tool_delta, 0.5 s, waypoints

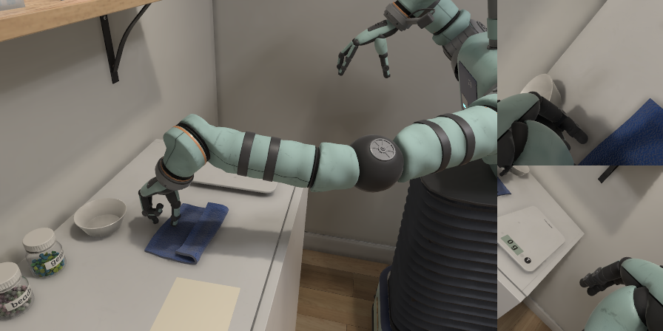R 259 245 838, 0 100 0, -96 0 26, 81, tips 13 -10 103, 18 89 104, 3 90 105. L -164 452 570, 8 100 -3, 95 -9 -31, 16, tips 13 -19 104, 13 -59 105, 5 -37 62. Camera 1270, 0 50 86, 100 0 0

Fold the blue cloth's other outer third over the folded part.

R500500500 L501500512500500500499t500500500i500500500m500500500
